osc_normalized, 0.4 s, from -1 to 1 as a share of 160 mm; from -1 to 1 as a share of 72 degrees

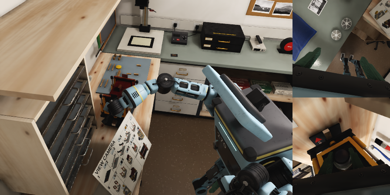R 645 -417 181, 7 -62 -78, 84 -39 38, 42. L 319 292 351, 26 0 -97, 0 -100 0, 110. Base. Camera 676 536 1175, -18 -71 -68, -98 22 3

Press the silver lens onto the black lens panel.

[0.016, 0.039, 0.000, 0.000, 0.000, 0.000, 0.41, 0.000, 0.000, 0.000, 0.000, 0.000, 0.000, -1.00, 0.000, 0.000, -0.001]
